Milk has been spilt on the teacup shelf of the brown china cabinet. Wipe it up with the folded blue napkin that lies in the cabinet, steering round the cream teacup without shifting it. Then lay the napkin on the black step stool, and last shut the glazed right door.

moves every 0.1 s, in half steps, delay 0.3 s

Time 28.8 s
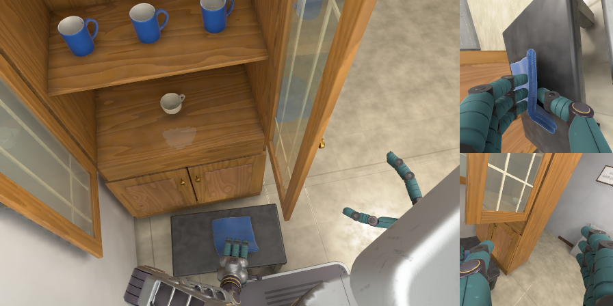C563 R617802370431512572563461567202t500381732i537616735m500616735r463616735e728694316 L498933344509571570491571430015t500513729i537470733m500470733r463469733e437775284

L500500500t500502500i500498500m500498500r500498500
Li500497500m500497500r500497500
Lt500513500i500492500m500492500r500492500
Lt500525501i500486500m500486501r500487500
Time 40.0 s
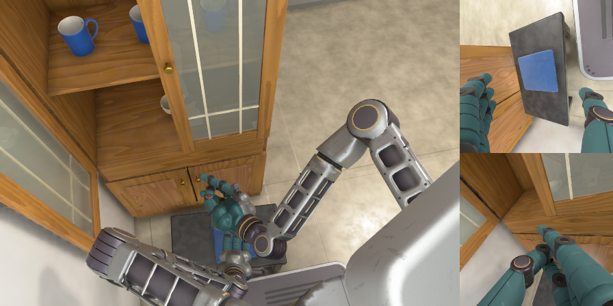C563 R471810371439542567579538548000t500538722i537514749m500556752r463515749e591713379 L499893331503587550496550414202t500619732i537383735m500383735r463383735e423736301

Rt500517486
Rt500514488m500474498
Rt500516486
Rt500514487m500473499
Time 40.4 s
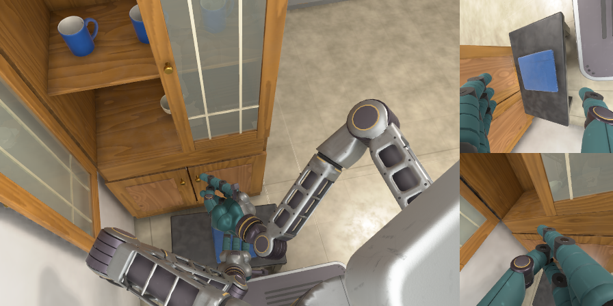C563 R471810371439542567579538548000t500539722i537514749m500556751r463515749e591713379 L499893331503587550496550414202t500619732i537383735m500383735r463383735e423736301

Rt500517485m500473499
hold
Rt500517485m500475499
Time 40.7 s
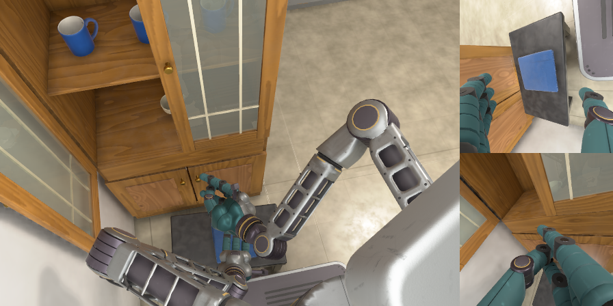C563 R471810371439542567579538548000t500538722i537514749m500555751r463515749e591713379 L499893331503587550496550414202t500619732i537383735m500383735r463383735e423736301

Rt500515487
Rt500518485
Rm500474498
Rt500514489
Rt500518486
Rt500521482m500474498
Rt500516486m500473498
Rt500513488m500472499
Rt500513488
Rt500513487
Rt500514487m500474499
Rt500517485
Rt500518486m500475498
Rt500521484m500475498
Rt500518486
Rt500514488
done
